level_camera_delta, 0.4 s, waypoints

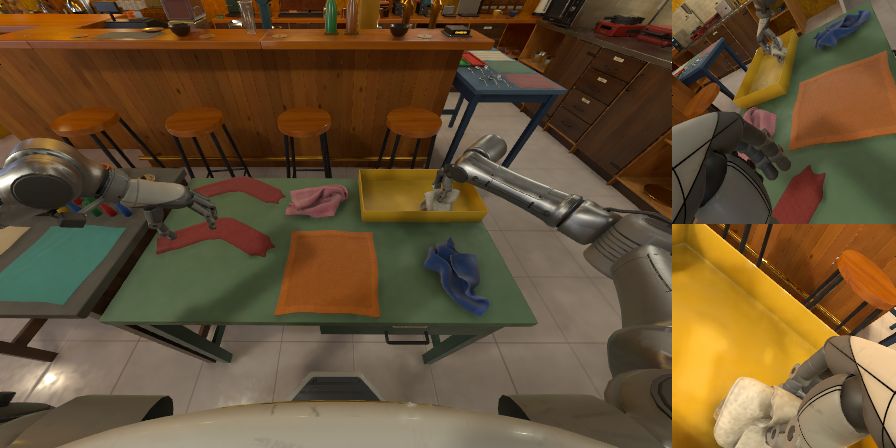R 374 554 593, 1 98 -19, -6 19 98, 15, tips 17 42 135, 25 68 136, 6 78 134, -12 68 131. L -342 414 333, 0 100 1, -87 0 -50, 69, tips 12 -8 134, 25 -94 135, 7 -93 135, -11 -94 131. Base. Head 0 50. Camera 1416, 0 76 64, 100 0 0

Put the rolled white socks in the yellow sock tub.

R500513517474500498486t502518494i498485495m500501500r500499500 L500500500500500500501t500500500i500500500m500500500r500500500 B500500500
